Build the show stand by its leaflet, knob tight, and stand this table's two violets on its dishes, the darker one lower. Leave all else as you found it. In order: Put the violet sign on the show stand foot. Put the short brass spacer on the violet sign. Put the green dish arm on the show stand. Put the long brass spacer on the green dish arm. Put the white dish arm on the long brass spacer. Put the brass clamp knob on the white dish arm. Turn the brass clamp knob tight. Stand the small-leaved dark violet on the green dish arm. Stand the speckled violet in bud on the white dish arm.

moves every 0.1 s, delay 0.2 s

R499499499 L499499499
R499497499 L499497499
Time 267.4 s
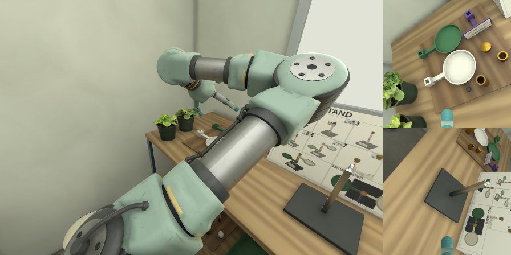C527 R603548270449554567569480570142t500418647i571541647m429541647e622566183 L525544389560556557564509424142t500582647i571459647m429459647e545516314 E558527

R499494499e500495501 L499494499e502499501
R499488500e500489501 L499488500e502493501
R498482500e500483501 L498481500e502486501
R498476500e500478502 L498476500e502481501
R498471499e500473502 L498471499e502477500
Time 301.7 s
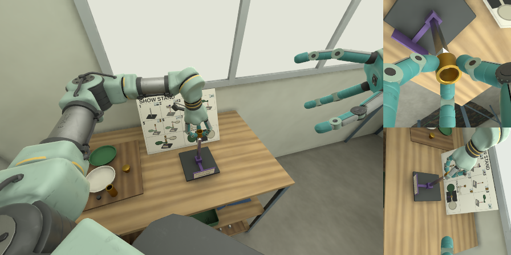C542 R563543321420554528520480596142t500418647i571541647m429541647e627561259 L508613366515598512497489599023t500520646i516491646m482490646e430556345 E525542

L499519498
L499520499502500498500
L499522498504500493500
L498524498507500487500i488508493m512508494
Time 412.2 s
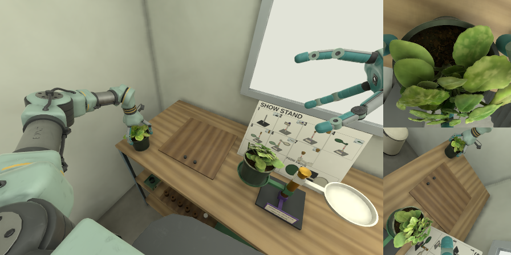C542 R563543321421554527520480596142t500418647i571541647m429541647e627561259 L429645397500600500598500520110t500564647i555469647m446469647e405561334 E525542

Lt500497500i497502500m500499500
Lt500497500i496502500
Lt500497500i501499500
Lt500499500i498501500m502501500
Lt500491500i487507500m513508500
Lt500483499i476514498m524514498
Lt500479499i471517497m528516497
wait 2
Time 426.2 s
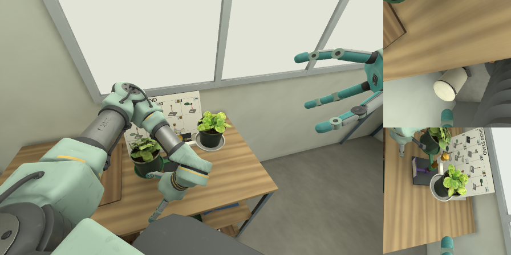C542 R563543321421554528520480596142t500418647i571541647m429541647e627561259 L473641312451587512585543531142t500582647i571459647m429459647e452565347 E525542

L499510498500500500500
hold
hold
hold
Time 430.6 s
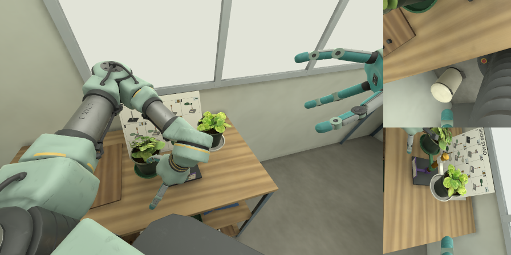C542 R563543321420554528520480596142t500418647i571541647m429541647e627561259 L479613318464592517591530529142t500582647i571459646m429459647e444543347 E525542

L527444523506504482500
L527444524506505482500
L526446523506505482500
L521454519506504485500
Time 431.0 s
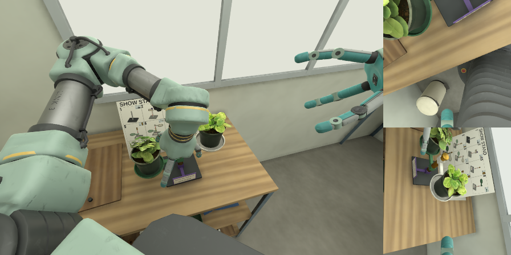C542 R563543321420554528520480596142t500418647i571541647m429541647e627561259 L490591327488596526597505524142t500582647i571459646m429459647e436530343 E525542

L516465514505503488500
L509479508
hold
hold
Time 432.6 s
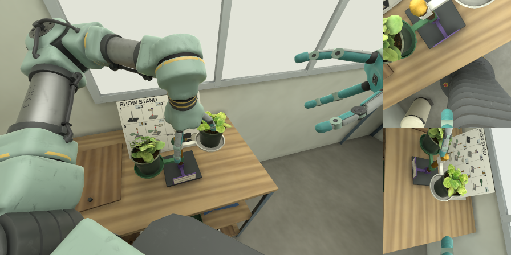C542 R563543321420554528520480596142t500418647i571541647m429541647e627561259 L496580332502595531597491521142t500582647i571459646m429459647e430525340 E525542

hold
hold
hold
hold
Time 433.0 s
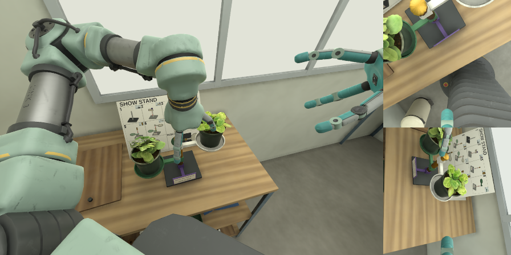C542 R563543321420554528520480596142t500418647i571541647m429541647e627561259 L496580332502595531597491521142t500582647i571459646m429459647e430525340 E525542

done
